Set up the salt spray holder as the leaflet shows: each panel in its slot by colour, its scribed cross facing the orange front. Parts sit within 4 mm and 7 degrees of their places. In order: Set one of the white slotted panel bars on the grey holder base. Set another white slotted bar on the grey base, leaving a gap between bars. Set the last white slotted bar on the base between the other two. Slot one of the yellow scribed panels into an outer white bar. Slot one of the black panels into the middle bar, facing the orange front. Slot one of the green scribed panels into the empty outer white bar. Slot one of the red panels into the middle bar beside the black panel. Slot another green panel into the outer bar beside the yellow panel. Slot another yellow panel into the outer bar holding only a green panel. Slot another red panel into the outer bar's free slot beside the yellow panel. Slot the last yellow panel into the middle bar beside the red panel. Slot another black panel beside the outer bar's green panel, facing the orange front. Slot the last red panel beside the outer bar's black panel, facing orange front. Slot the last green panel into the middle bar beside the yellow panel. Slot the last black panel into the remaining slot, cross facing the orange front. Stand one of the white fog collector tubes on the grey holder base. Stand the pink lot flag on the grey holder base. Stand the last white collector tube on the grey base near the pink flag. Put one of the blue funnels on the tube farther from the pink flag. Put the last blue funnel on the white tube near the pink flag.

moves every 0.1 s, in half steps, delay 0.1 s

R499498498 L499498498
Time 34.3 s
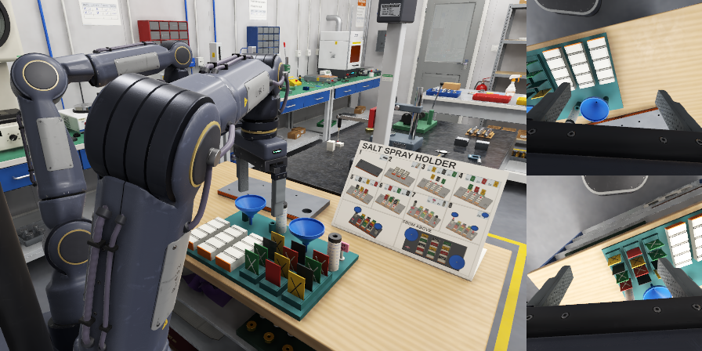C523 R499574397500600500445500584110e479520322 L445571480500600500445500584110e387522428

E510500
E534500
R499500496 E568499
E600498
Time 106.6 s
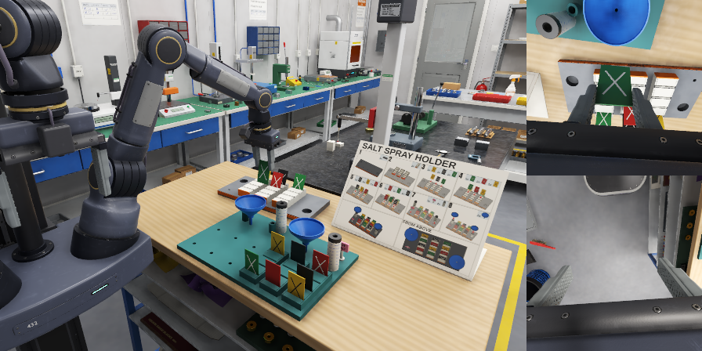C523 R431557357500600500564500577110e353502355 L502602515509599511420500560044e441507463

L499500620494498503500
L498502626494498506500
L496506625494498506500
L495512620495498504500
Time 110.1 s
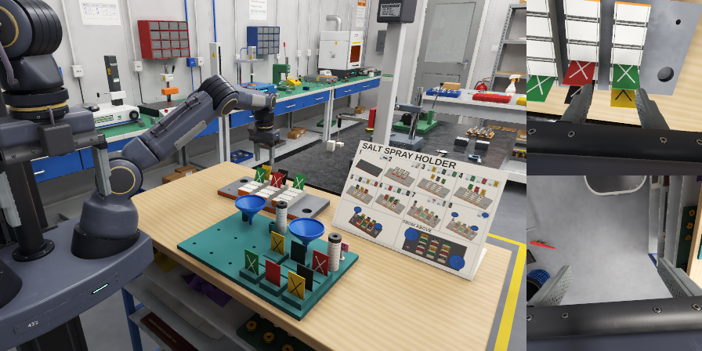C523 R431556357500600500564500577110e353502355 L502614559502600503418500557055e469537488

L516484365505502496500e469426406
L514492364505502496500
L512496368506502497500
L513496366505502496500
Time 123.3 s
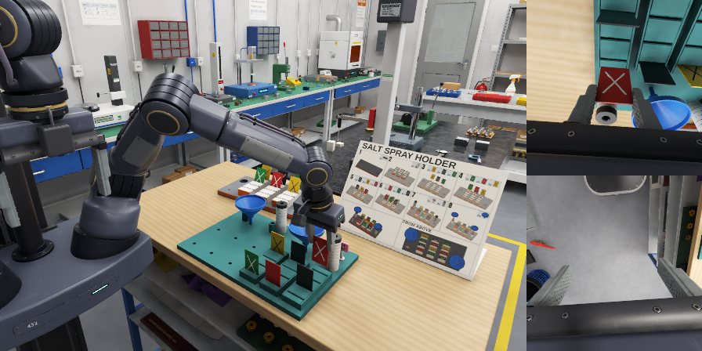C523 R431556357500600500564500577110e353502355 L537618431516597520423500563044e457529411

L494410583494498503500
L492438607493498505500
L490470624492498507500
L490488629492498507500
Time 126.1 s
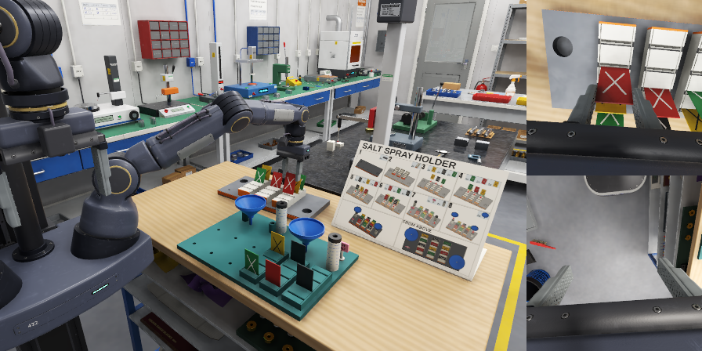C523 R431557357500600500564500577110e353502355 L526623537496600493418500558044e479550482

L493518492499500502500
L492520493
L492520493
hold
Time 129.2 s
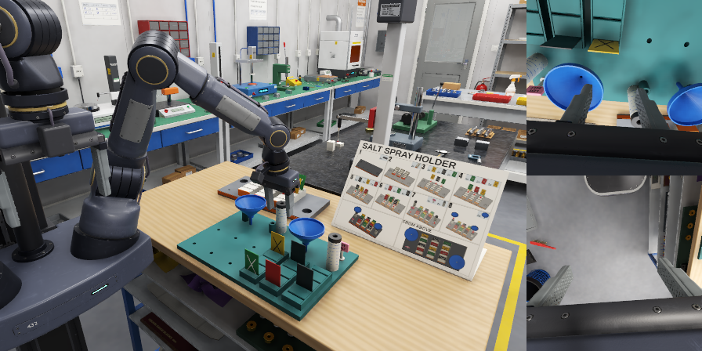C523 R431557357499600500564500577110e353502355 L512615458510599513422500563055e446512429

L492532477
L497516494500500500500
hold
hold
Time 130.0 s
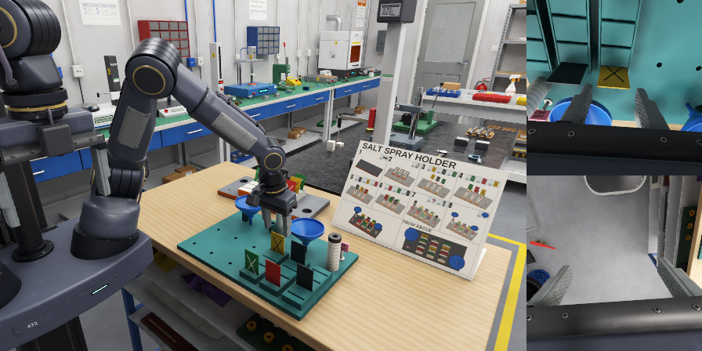C523 R431557357500600500564500577110e353502355 L511626451511598514423500563055e450517424

L498526499
L497516501500500500460
L497504501500500500460
L497500501500500500460
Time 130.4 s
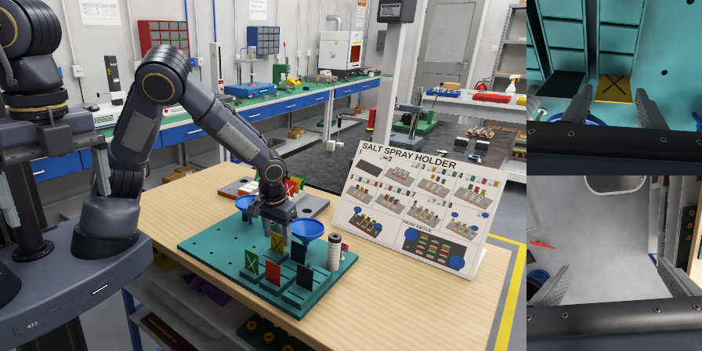C523 R431557357500600500564500577110e353502355 L511631451511598514423500563055e452518423

hold
hold
L498498499500500500490
L498494499500500500490
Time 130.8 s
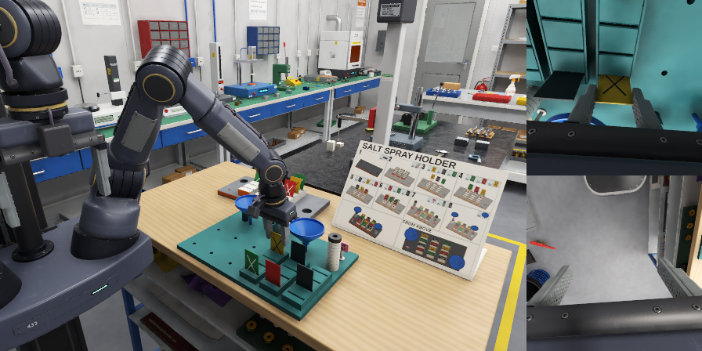C523 R431557357500600500564500577110e353502355 L511632451511598514423500563044e453519423

L497478501501500498490
L499456502
L497430505498500499500
L499410515497500501500
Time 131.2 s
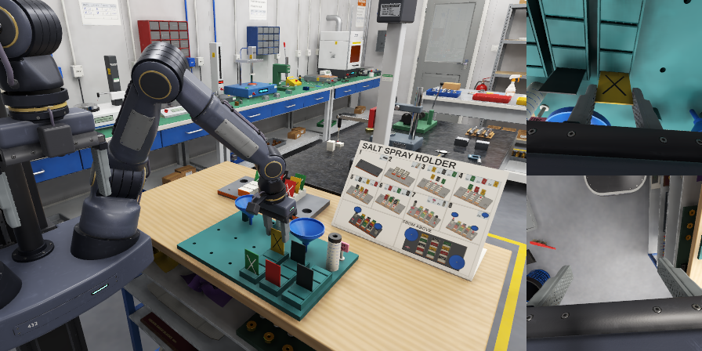C523 R431557357499600500564500577110e353502355 L511627451511598514422500563044e450517424

L499400540496498503500
L501400566495498504500e473470549
L501416591494498506500
L501434612492498507500
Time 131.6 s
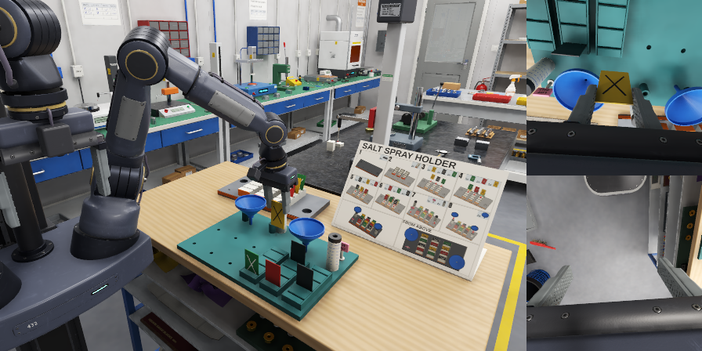C523 R431556357500600500564500577110e353502355 L512606461509599511422501563044e441508435

L502456626492498507500
L502472626492498507500
L503484629492498507500
L502490631490498506500
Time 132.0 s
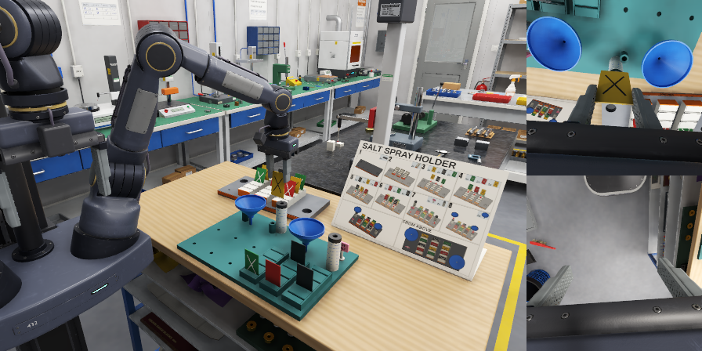C523 R431557357500600500564500577110e353502355 L513597487504600504421500561044e449510450

L503496629490496506500
L501498632492496507500
L501502630492498507500
L499506629492498507500
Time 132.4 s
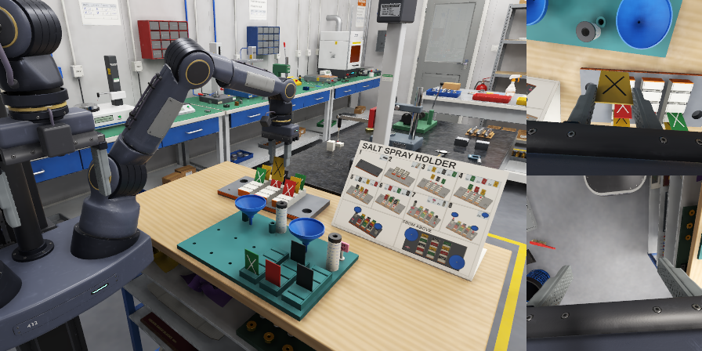C523 R431557357500600500564500577110e353502355 L514597514498600497420500560044e463521463

L496516621492496507500
L495526615492496507500
L491542602493498505500
L487560588494498503500
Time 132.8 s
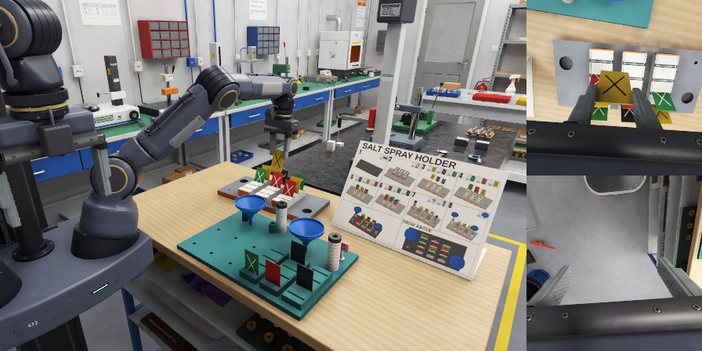C523 R431557357500600500564500577110e353502355 L514601539492599490419500559044e473540484

L482576559495498502500
L481582531496498503500e513554527
L483570507
L487552495
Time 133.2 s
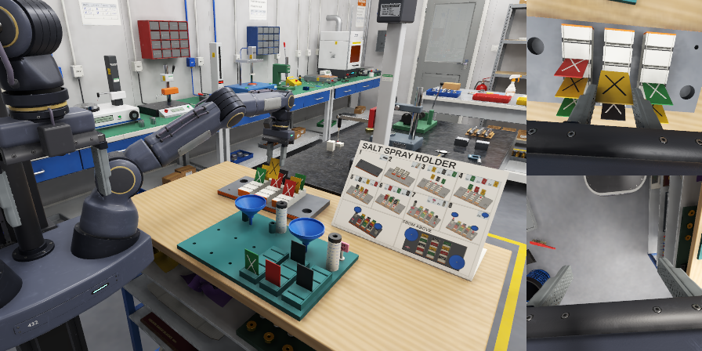C523 R431557357500600500564500577110e353502355 L511617549490599486418500558044e475551492

L490526493
L495506497
hold
hold
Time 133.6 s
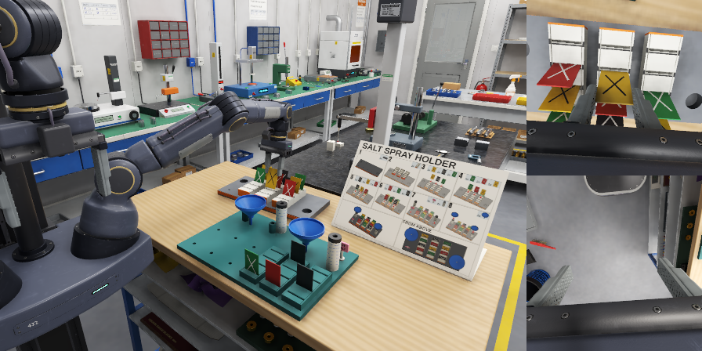C523 R431557357500600500564500577110e353502355 L510623549490599486418500558044e476551490

L496504498
L498510495497500501500
L495516493
L492518493500500500500
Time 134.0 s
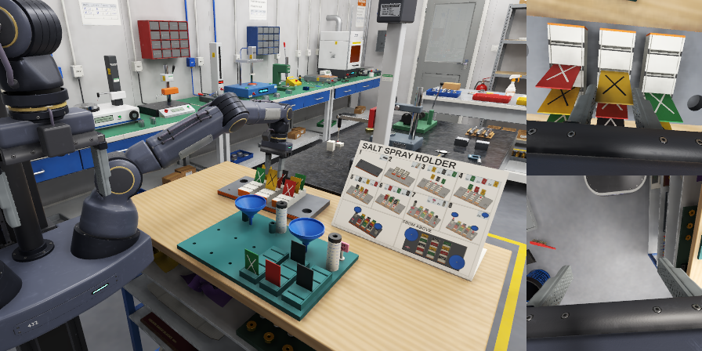C523 R431557357499600500564500577110e353502355 L510625548490598485418500558044e476552490

L492520493
L493520492
hold
L496502498
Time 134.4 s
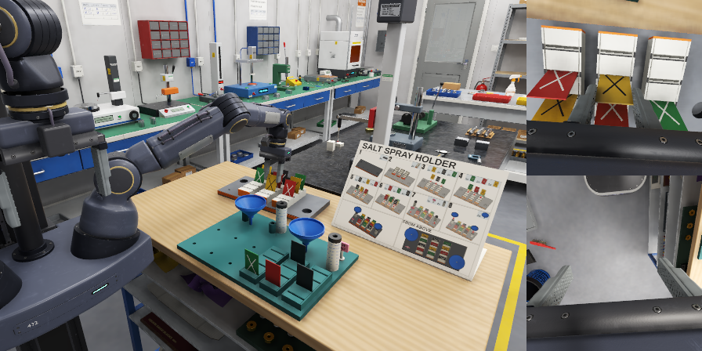C523 R431557357500600500564500577110e353502355 L509629546490598486418500558044e477552489

hold
hold
L496498500500500500511
hold
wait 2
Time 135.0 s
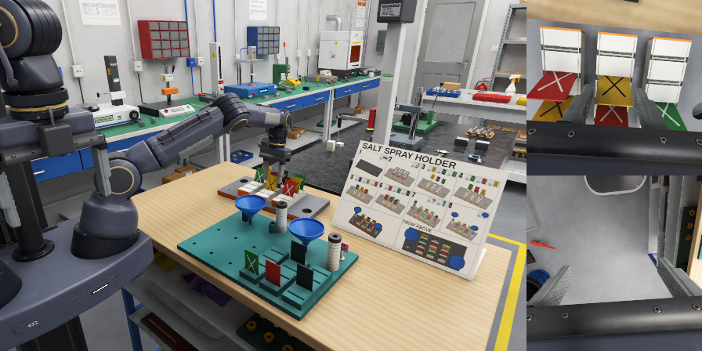C523 R431557357500600500564500577110e353502355 L509629546490598485418500558055e477552489

L501484503
L506460510
L511440501499514497500
L516430475497538494500
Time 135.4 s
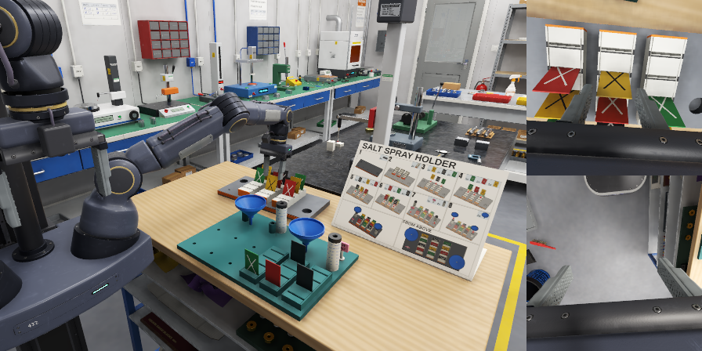C523 R431557357499600500564500577110e353502355 L510622548490598486420500560055e476550490

L519436440494562490500
L518456412492580489500e495440438
L513476396491590488500e492438430
L510490392491590488500
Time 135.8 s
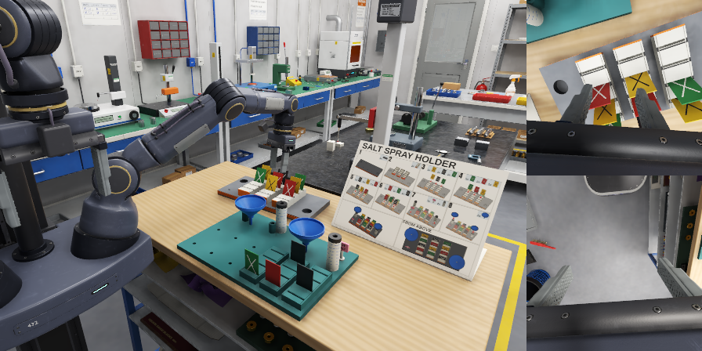C523 R431557357499600500564500577110e353502355 L514613531490599486462509592055e474538478

L510494389491592488500
L507496390491590488500
L510496385489594487500
L509498387491592488500
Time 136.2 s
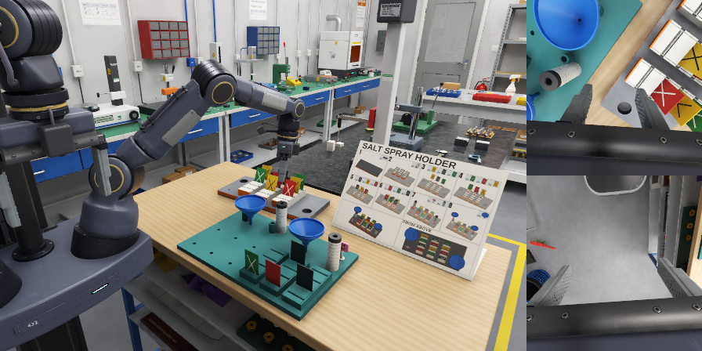C523 R431557357499600500564500577110e353502355 L516613511490598486520516597055e469529470

L509498387491592486500
L508498388491590486500
L509498387489592487500
L508498388491592488500e486486476
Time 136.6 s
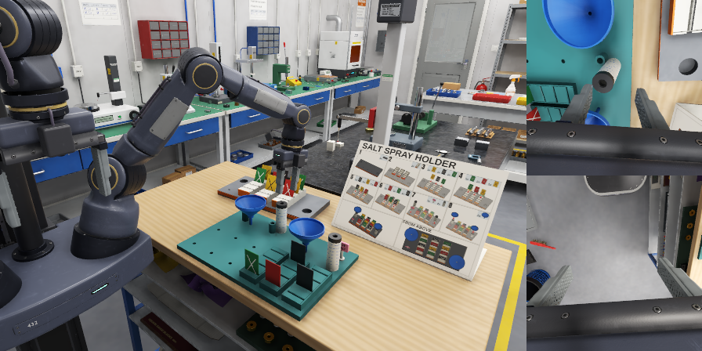C523 R431557357499600500564500577110e353502355 L519613484490599486582516555055e461519463

L509498387491592488500
L508498388491590488500
L509502391491590488500
L509508391491590488500
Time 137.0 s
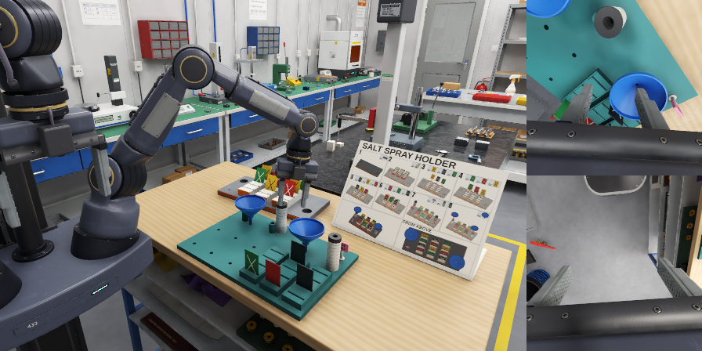C523 R431557357499600500564500577110e353502355 L521613464489599487599511499055e459518460

L508516397491582488500
L507522411491572491500
L505528437493552492500
L503532461496532495500
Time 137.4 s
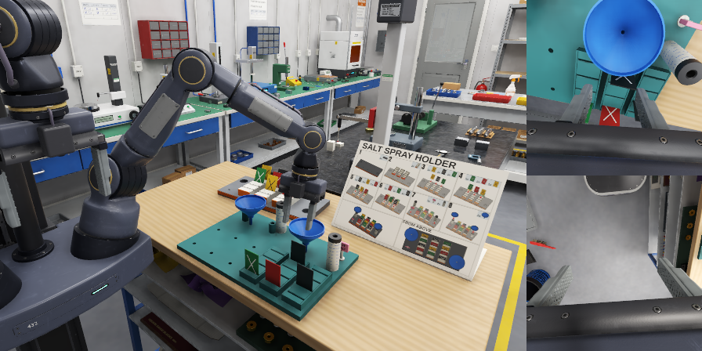C523 R431557357500600500564500577110e353502355 L523617444489599487584502445055e462519456

L499526481497514496500
L497512494498506499500
hold
L497498501
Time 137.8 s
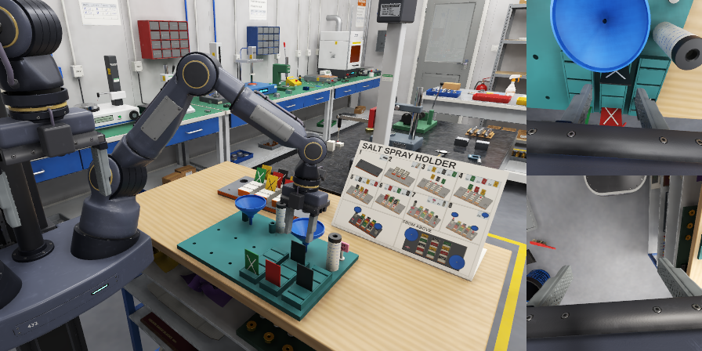C523 R431557357500600500564500577110e353502355 L524622440489598487577500436055e464521455

hold
L498508499
L498524499
L498536499
L500536500501498498500
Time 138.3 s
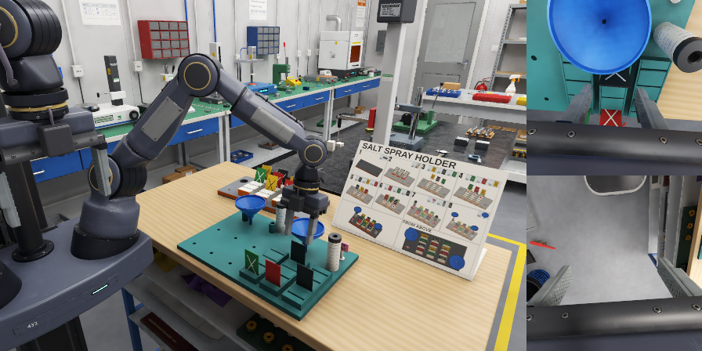C523 R431557357500600500564500577110e353502355 L524624440489598487577500437055e465522454

L498530499
L496520500e510508490
L497510501500500500460
L498502499500500500460
